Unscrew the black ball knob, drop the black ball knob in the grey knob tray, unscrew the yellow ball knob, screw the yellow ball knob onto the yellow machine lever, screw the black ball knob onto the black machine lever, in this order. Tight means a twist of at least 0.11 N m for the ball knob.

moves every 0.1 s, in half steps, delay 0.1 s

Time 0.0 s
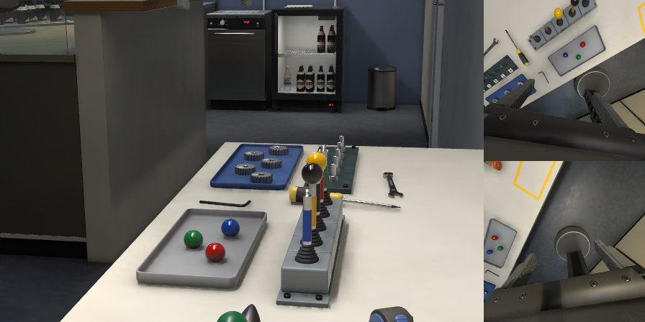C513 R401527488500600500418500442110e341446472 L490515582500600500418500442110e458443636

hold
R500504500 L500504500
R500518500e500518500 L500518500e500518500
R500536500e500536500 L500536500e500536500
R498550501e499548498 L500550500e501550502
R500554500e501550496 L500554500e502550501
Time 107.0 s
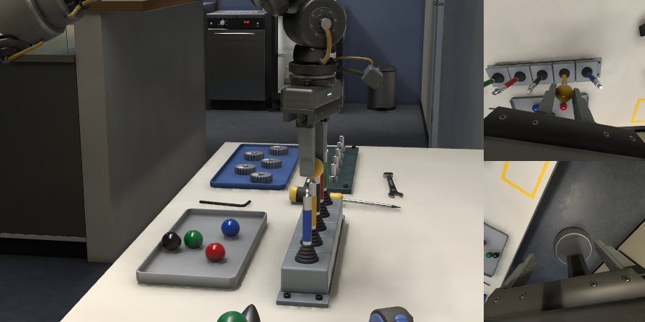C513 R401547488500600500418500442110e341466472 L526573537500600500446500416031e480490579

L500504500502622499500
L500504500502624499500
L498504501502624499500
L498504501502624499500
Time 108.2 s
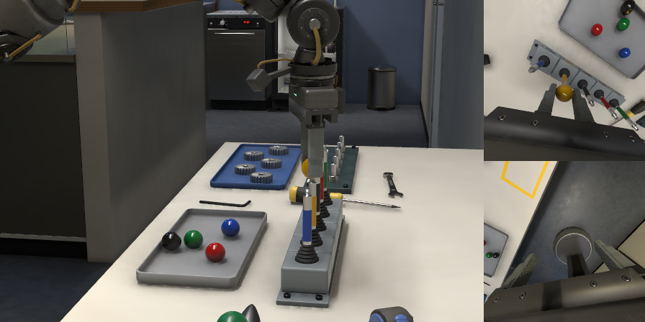C513 R401547488500600500418500442110e341466472 L526574537501600500495500600031e475481576

L500504500502622499500e500502500
L500504500500624500500e501502502
L500504500500624500500e502502501
L500504500500624500500e502502499
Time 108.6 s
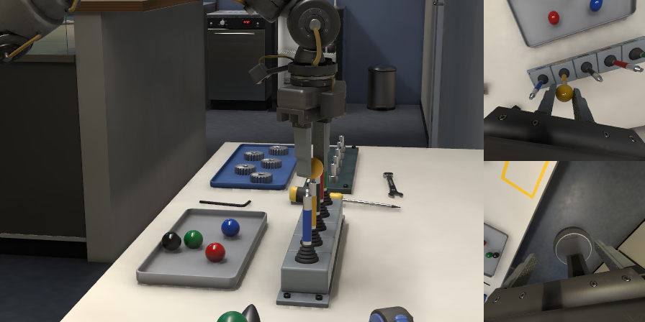C513 R401547488500600500418500442110e341466472 L526574538501600500571499571031e475481576

L500504500500622500500e502502499
L500504500502622499500e502502499
L500504500502624501500e501504498
L500504500502624501500e501504498
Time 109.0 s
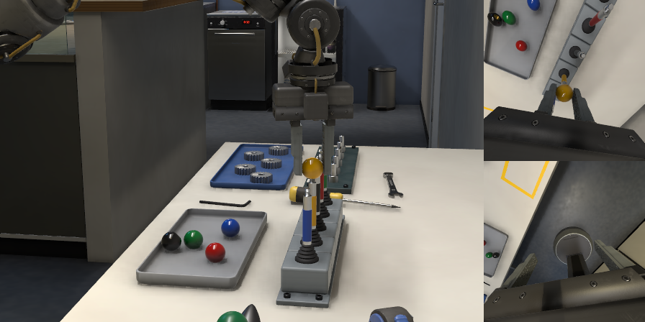C513 R401547488500600500418500442110e341466472 L526574538501600500600499496031e475481576

L500504500501624502500e500502500
L500504500501624502500e500502500
L500502500501626502500e502504499
L500502500500616500500e504504499
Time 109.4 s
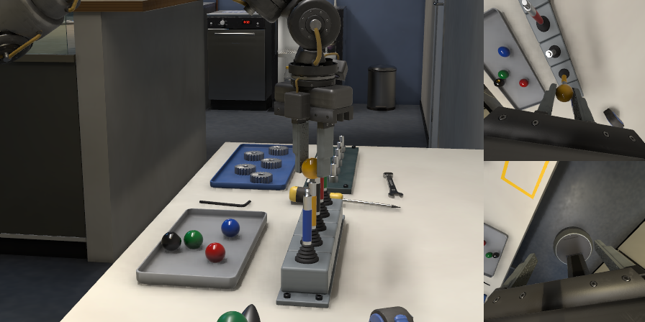C513 R401547488500600500418500442110e341466472 L526574538501600500564500423031e475481576

L500502500500578500500
hold
hold
hold
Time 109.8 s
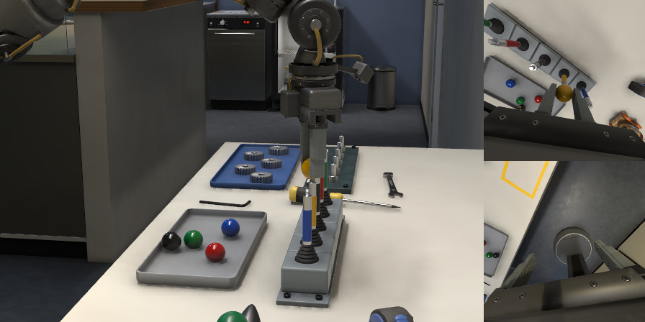C513 R401547488500600500418500442110e341466472 L526574537501600500524500403031e475481576

L500502500500454500514
L500502500500408500509
L500502500500380500500
L500500500500378500500e516526510
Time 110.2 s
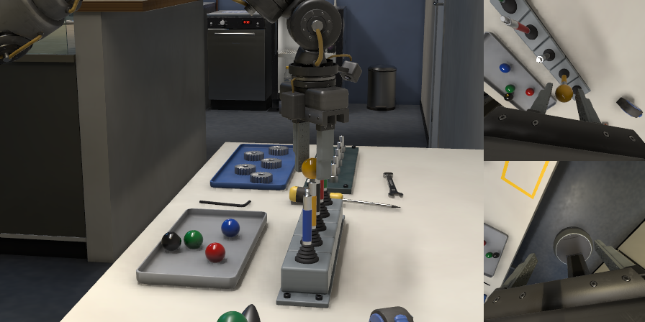C513 R401547488500600500418500442110e341466472 L526574537501600500559500419045e476482577

L499498498500376500500
L498500501500378500500
L500498500500378500500
L498500501500378500500
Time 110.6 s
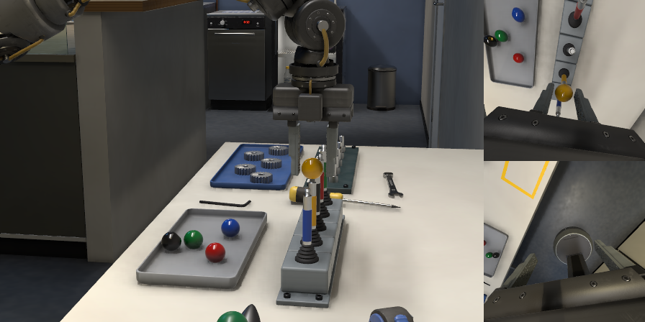C513 R401547488500600500418500442110e341466472 L526574537500600500600500490040e479487578

L500500500499378498500
L498500501499378498500
L500498500500378500500
L500498500500378500500e501504502
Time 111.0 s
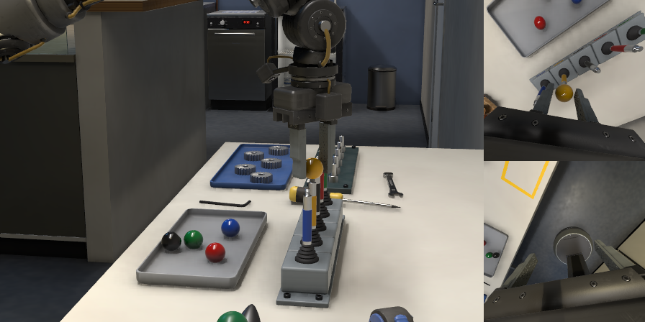C513 R401547488500600500418500442110e341466472 L526574538501600500574499567040e481490580

L499500498500378500500
L498500499499378498500e498494501
L498500501500376500500
L498498501498378501500e499494502
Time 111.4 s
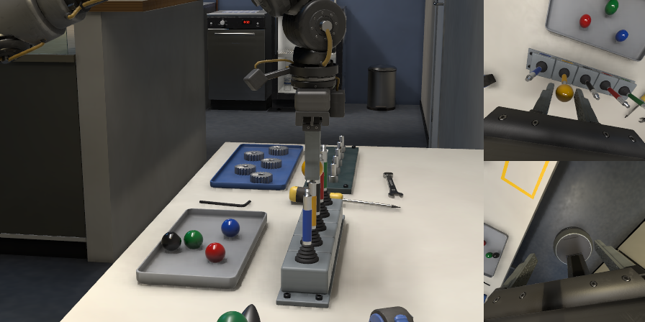C513 R401547488500600500418500442110e341466472 L526574537501600501500499600040e481491580

L500500500498376501500
L500498500499378498500e498494501
L500500500500378500500
L498498501500380500500e499498498
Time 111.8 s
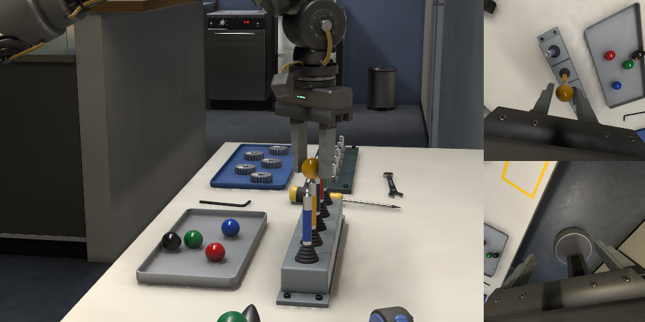C513 R401547488500600500418500442110e341466472 L526574537501600500425500567040e481491580

L498500501500376500500e500500500
L500498500500378500500e498496499
L500500500500378500500e498498499
L500500500500378500500
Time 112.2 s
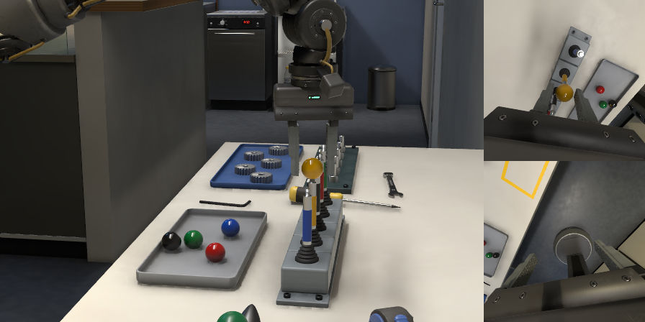C513 R401547488500600500418500442110e341466472 L526574538500600500401500489040e481491580

L499500498500378500500e499500502
L500500500499378498500e499496502
L498498501499376498500
L498498501498378501500e503504503
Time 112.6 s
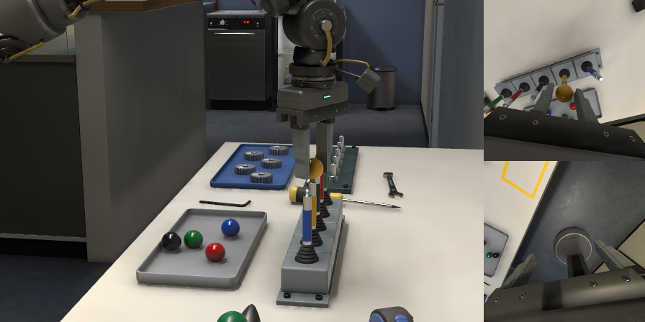C513 R401547488500600500418500442110e341466472 L526574537501600501441501419040e481491579

L500500500498378501500
L500498500500394500460
L500500500500470500500
L500500500500556500500
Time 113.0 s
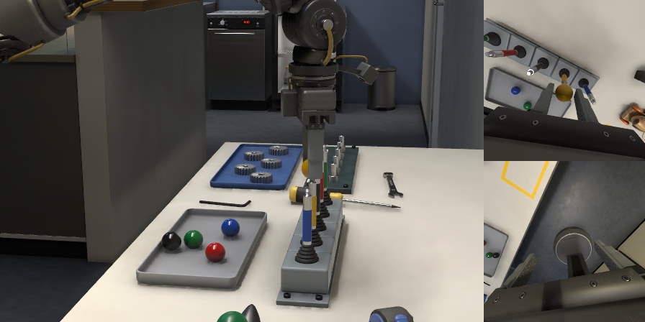C513 R401547488500600500418500442110e341466472 L526574537500600501512501401033e482493580

L500500500500610500500
L500500500500622500500
L500500500500622500500
L500500500500624500500
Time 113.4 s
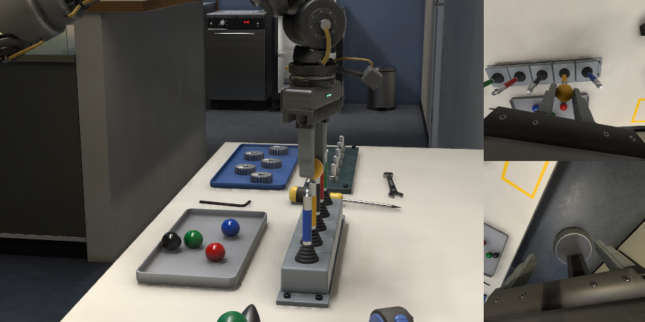C513 R401547488500600500418500442110e341466472 L526574537500600500446500416031e481490580

L500500500502624499500
L500500500502624499500
L500500500502622499500
L500500500502622499500
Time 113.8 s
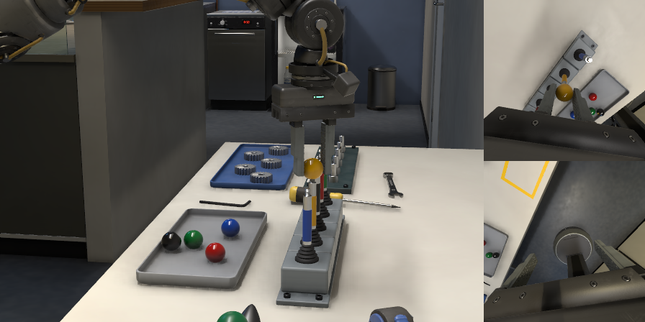C513 R401547488500600500418500442110e341466472 L526574537500600500401500485031e478485578

L500500500502620499500
L500500500500624500500
L500500500500624500500e494492495
L500500500500622500500e500500500
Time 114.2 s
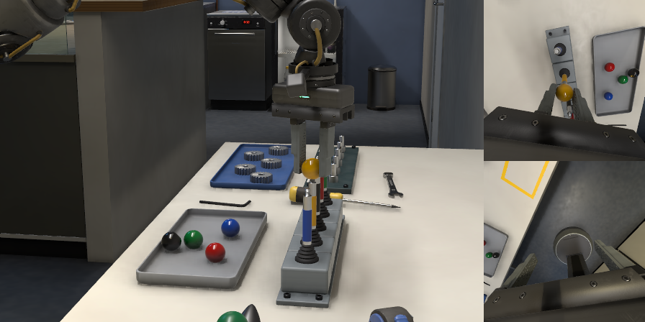C513 R401547488500600500418500442110e341466472 L526574537500600500422500563031e476481576

L500500500502622499500e500502500
L500500500502624499500e499500498
L500500500502622499500e499500498
L500500500501622502500e499500498
